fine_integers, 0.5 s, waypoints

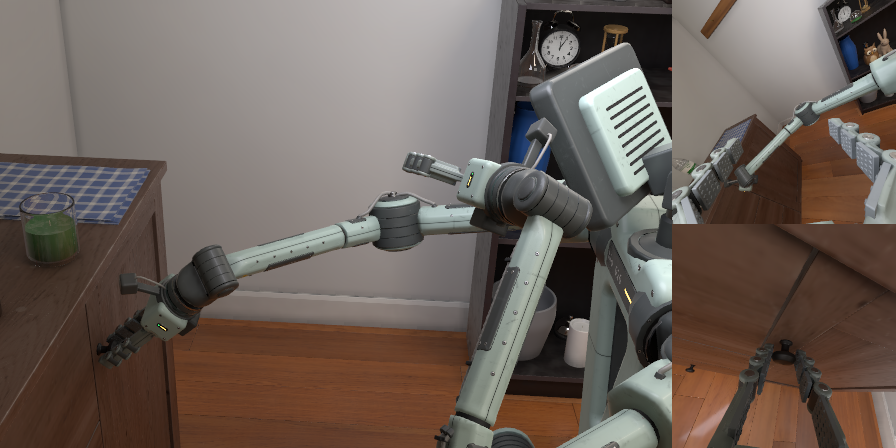R 844 -108 664, 71 -15 -69, -1 -98 21, 32. L 350 -23 1015, 34 -89 -29, -89 -21 -40, 116. Camera 442 996 1454, 5 -89 -45, -100 -6 2
84362,-10801,66400,27171,1094,11250,3236,34962,-2297,101476,15104,-16224,15221,11600

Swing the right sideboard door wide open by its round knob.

79751,-11354,66392,27423,2662,11494,0,34969,-2291,101473,15105,-16222,15220,11600
